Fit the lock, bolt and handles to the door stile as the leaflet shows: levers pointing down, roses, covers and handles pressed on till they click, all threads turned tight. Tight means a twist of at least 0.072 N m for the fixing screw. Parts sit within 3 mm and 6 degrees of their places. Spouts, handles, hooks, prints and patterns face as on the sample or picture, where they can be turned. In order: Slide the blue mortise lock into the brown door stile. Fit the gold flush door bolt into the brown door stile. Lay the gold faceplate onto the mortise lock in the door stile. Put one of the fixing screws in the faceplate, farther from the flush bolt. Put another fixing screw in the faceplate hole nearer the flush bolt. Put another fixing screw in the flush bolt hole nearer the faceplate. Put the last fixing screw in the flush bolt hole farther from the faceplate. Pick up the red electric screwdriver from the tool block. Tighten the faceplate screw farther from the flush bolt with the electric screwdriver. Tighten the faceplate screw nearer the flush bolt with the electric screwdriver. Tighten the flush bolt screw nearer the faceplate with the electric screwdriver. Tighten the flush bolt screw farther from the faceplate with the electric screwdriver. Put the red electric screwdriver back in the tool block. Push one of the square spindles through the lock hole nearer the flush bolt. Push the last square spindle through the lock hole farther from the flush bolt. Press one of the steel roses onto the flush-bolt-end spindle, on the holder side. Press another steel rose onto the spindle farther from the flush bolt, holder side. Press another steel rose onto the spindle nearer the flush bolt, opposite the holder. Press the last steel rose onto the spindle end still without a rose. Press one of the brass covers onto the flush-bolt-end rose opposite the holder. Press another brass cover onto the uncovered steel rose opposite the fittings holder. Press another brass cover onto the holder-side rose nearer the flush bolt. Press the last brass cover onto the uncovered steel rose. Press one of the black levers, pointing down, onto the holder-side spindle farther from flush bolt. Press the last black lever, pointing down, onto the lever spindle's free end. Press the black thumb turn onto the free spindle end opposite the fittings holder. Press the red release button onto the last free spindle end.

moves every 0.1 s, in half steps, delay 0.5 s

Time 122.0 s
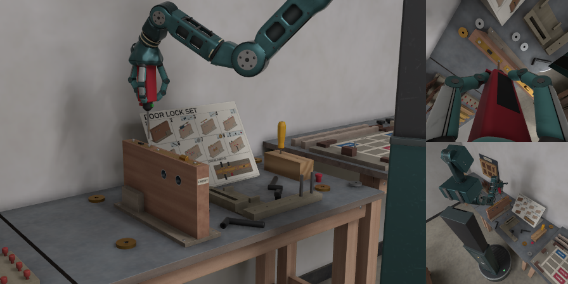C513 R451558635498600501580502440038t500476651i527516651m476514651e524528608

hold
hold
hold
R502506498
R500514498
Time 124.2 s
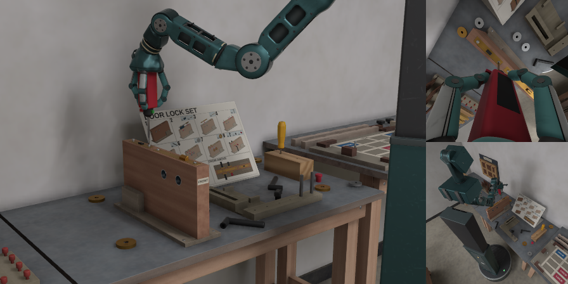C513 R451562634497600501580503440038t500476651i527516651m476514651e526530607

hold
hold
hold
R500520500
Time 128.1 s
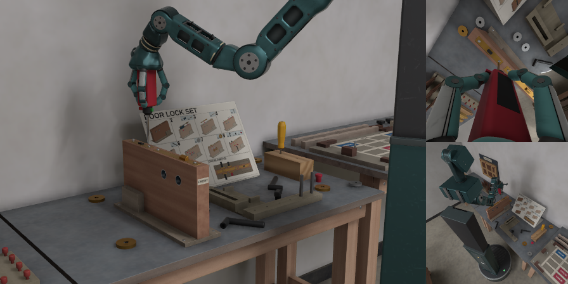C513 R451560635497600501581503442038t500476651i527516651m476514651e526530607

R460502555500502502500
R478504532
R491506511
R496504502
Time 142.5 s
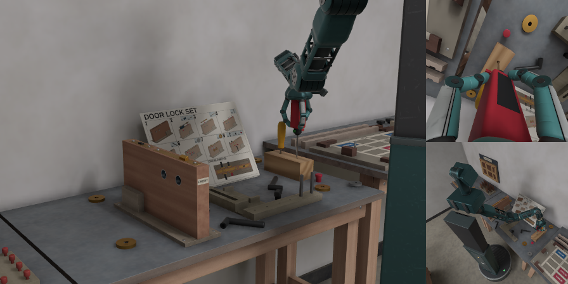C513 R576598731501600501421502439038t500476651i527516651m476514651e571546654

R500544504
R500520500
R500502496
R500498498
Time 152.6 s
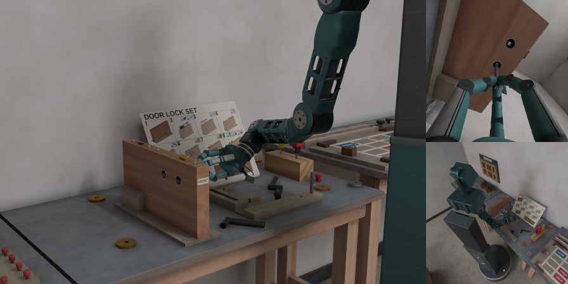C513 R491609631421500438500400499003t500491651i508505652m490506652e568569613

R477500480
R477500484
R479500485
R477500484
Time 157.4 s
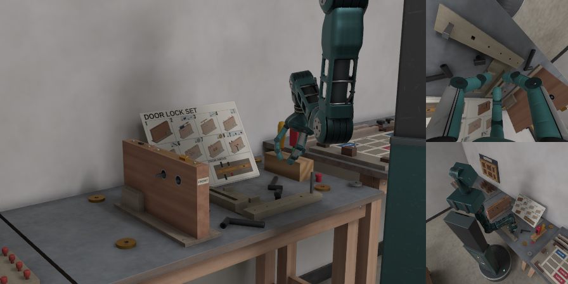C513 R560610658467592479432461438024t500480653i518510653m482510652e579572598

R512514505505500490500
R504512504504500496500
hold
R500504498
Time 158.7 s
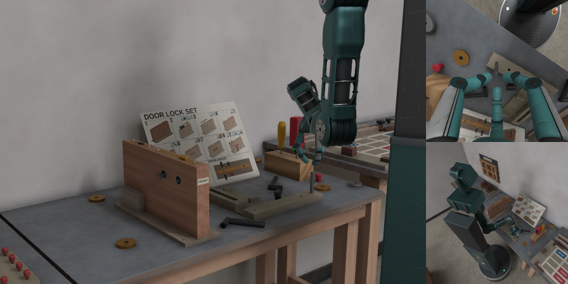C513 R579613666500600500421500438024t500480653i518510653m482510652e580573593

R500522500t500506500i495497500m504498500
R500518500
Rt500506500i495497500m504498500
R500504500t500505500i495497500m504497500
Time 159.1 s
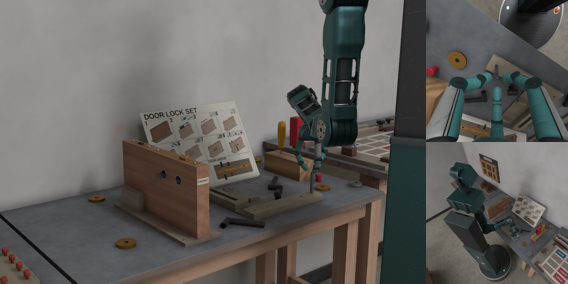C513 R579621666500600500421500438024t500480653i518510653m482510652e580573592

Rt500505500i495497500m504497500
Rt500506500i495497500m505497500
R500500500t500501499i498499499m501499499
Rt500507496i490494494m509495495
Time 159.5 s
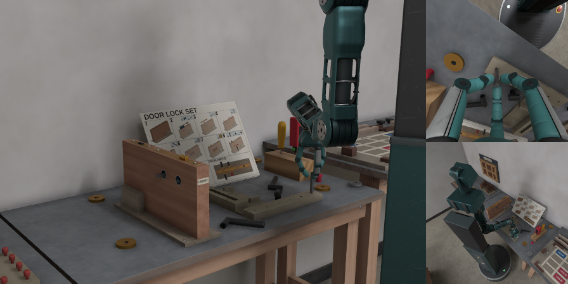C513 R579625666500600500421500438015t500485653i513508653m486508652e580573591

Rt500513492i482490488m517490489
Rt500517490i478487484m522488485
hold
Rt500515491
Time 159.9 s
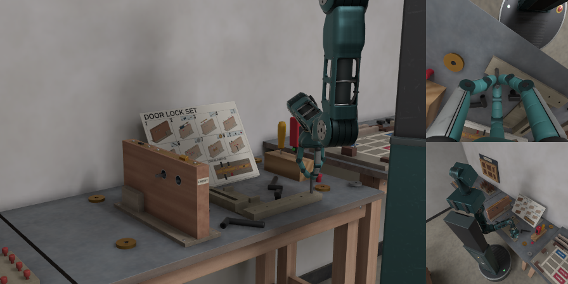C513 R579625666500600500421500438006t500490654i510506654m489507653e580573591

R500498500i480489485
R500488500
R498476500
R492468495497498508500
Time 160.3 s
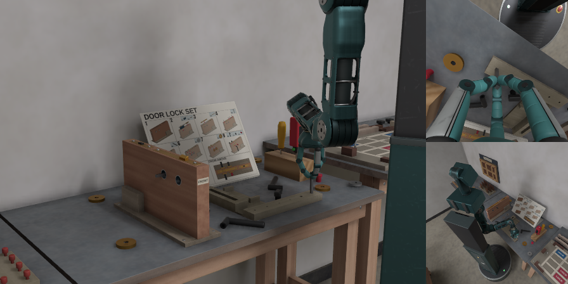C513 R579626666500600500421500438003t500492652i508504652m490506652e580573591

R481468487491496517500
R466474474484492527500
R451480463479488538500
R439484454475486544500
R430486451473484546500
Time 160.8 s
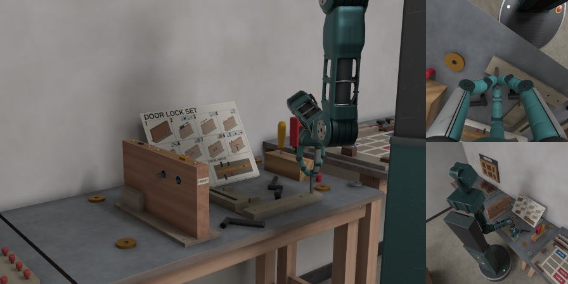C513 R579623666500600500421500438002t500492652i507504652m489506652e580573592

R420486449473486546500i480490486m522487484
R414488448471492546500
R408490446467498542500
R402492445465502541500i480490486m521488485
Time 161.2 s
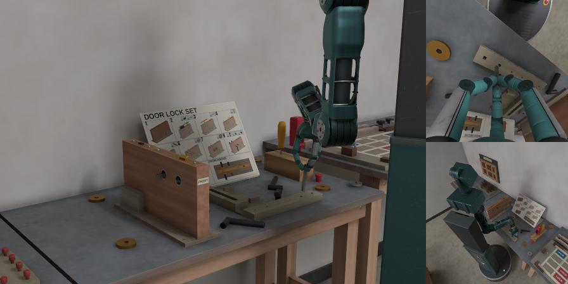C513 R572618661482598490426480435002t500492651i507504652m489506652e580573592

R400496445462504537500i480490486
R402498443458506535500i480490486
R404500443456506533500i480490486
R406500440456504533500i480490486
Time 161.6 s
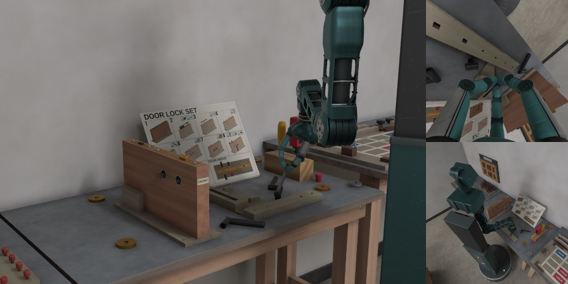C513 R555615650455584470444447436002t500492651i507504652m490506652e580573593

R410496442458502535500i480490486
R414492444460500537500i480490486
R420492449464500535500i480491486
R427492455468502530500t499514492i480491486
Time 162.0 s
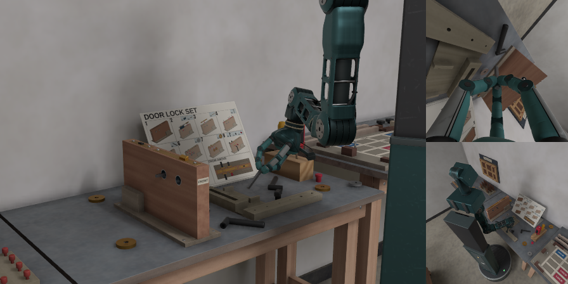C513 R535613638435559452461420455002t500492651i507504652m490506652e579573594

R443496464475502522500i480491486
R458500473483502513500t499514492i480491486
R477502484t499514492i480491487
R489502491t499514492i480491487
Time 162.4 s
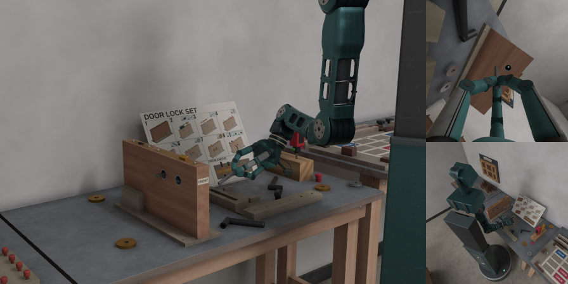C513 R516611626424525440483403481002t500492651i507504652m490506652e579573596

R496502496t499514492i480491487
Rt499514492i480491486m522487484
R498500498t499514492i480491486
Rt499514492i480491486
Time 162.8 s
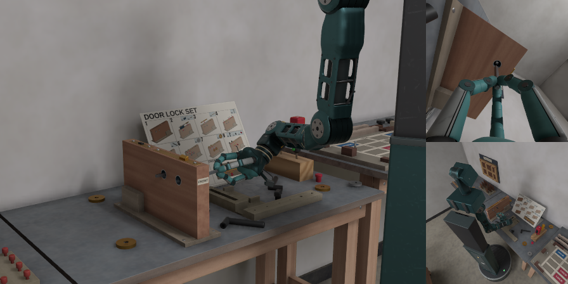C513 R503609619422501438500400499002t500492651i507504652m490506652e577573598

Rt499514492i480491486
Rt499514492i480491486
Rt499514492i480491486
R498502498502500506500t499514492i479491486
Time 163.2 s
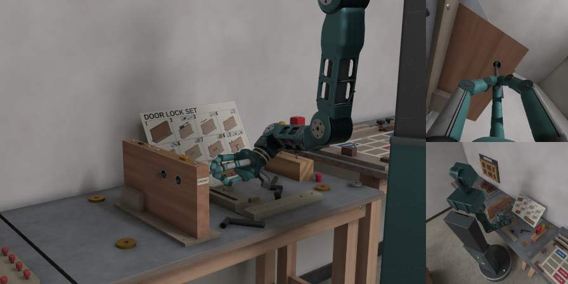C513 R502609617421500438500400500002t500492651i507504652m490506652e577573597

R496502496507502512500t499514492i479491486
R493502490513502519500t499514492i479492486
R489502487516504523500t499514492i479492486
R483504481511502517500t499514492i479492486
R479502479507502510500t499514492i479492486
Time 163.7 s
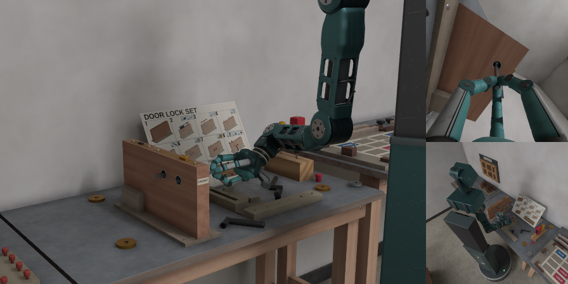C513 R502609617421500438500400500002t500492651i507504652m490506652e577573597

R479500481t499514492i479492486
R481500485t499514492i479492486
R483500487t499514492i479492486
R483500485t499514492i479492486
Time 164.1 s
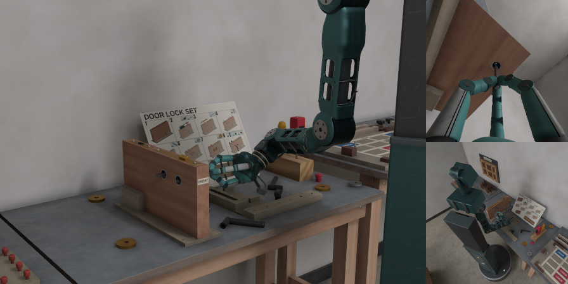C513 R500609615421495439514401491002t500492652i507504652m490506652e578573595

R479500481t499514492i479492486
R475500480t499514492i479492487
R472500478t499514492i479492487m522487484
R473500480t499514492i479492487
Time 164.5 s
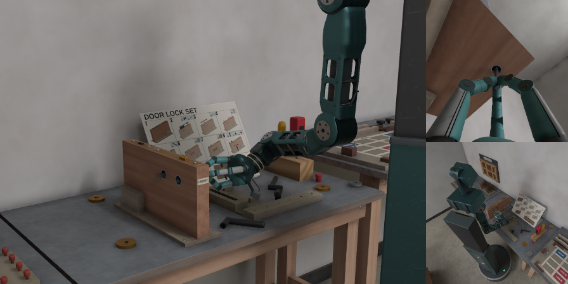C513 R495609611421494439516402489002t500492652i507504652m490506652e579573593

R479500483t499514492i479492486m522487484
R485500489t499514492i479492486
R494500494t499514492i479492486
Rt499514492i479492486
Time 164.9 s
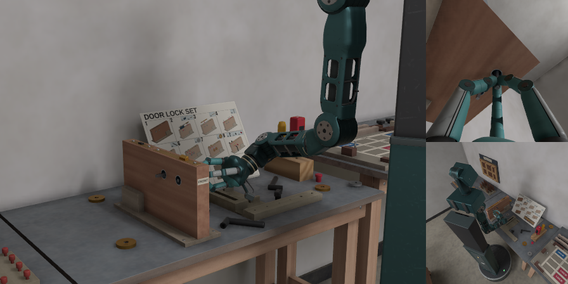C513 R491609608421494440516402489002t500492652i507504652m490506652e579573593

Rt499513492i479493486
Rt499513492i479493486
Rt499510494i484494490m517490488
Rt500504499i494498498m506496497
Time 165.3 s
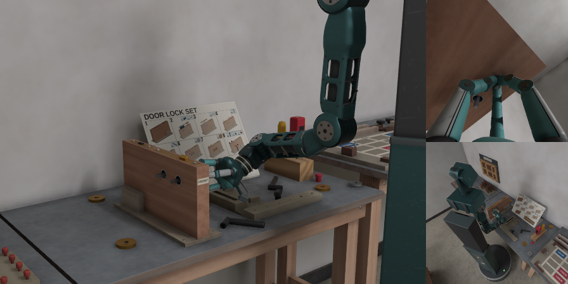C513 R487609605421494440516402489002t500492651i508504652m490506652e579573593

Rt500499500i501500500m499500500
Rt500499500
Rt500498499i501501499m499501499
Rt500498499i502501499m499501499
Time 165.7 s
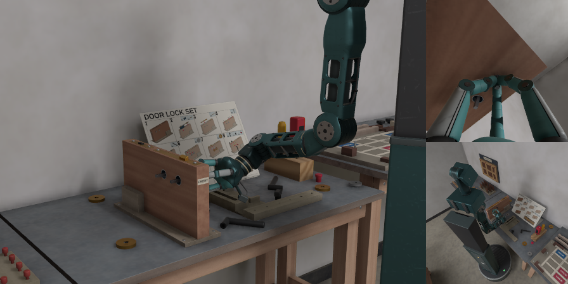C513 R487609605421494440516402489002t500492651i507504652m490506652e579573593

Rt500494500i506503500m496503500
Rt500494501
hold
Rm500500501
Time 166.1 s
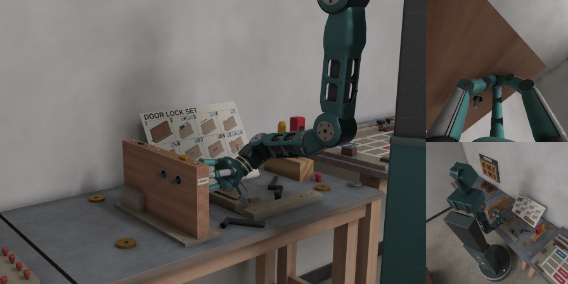C513 R487609605421494440516402489007t500490652i509505653m488507653e579573593

Rt500498501m501500500
R508500505t500498501
R517500515
R528500522t500499500
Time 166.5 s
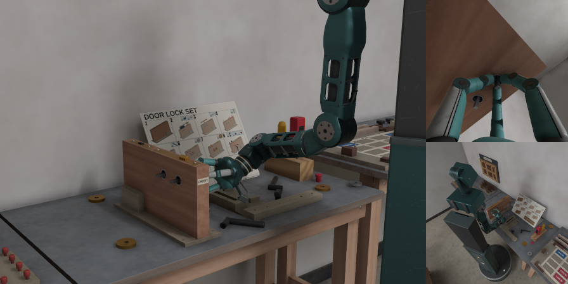C513 R487609605421494440516402489017t500484652i514508652m484509652e579573593

R534500528500498498500t500498500i502501500m498501500
R534500530507500491500t500492500i507504500m493504500
R526502530515500485500t500487500i512507500m489507500
R516506525526500474500t500486500i513508500m487507500
R504510524532500466500
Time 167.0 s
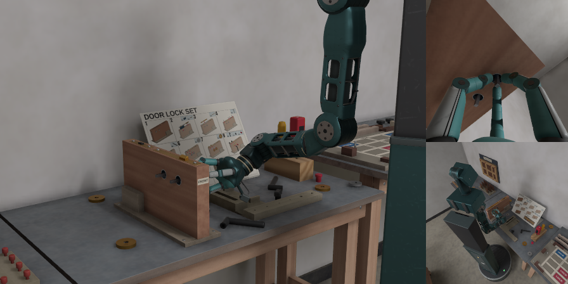C513 R488609606420494440516402489019t500482653i515509652m484509652e579573593

R496514524535500461500
R492514527535500461500
R490514529537498459500
R490516527537498459500
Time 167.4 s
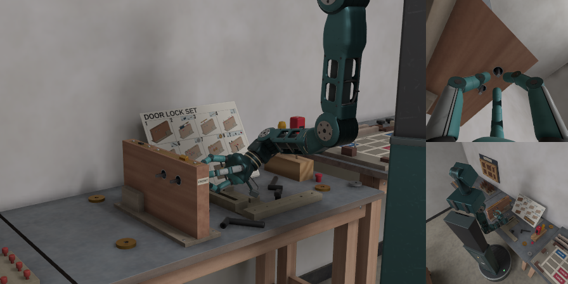C513 R495610612420501439510402484033t500474653i521512652m479512652e580573593

R490516527535500459500
R490516527535500459500
R488514529535500459500
R488514529535498457500
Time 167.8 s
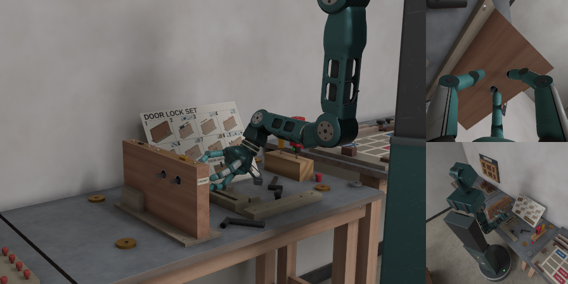C513 R495613617425535444486409462053t500465653i530517652m470517652e579573593

R490514531533498458500
R488514531533498458500
R488516529531498456500
R488516527531498456500
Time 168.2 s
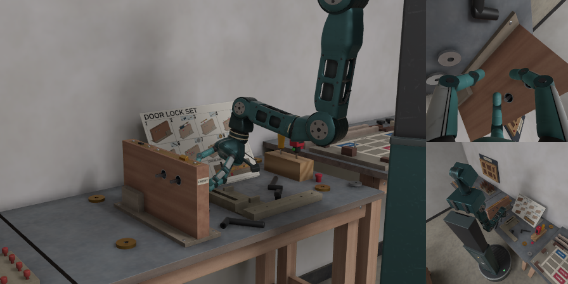C513 R494618623441568457462429441053t500465653i530517652m470517652e573572597

R490514523529498460500
R491514519526498466500
R495516510518498475500
R498516506511498485500
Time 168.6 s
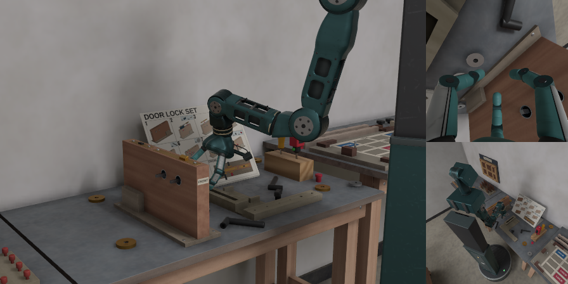C513 R492621630465590475446459426053t500465653i530517652m470517652e561570602

R500512502506500494500
R500508500502500498500
R500504500
R500504500
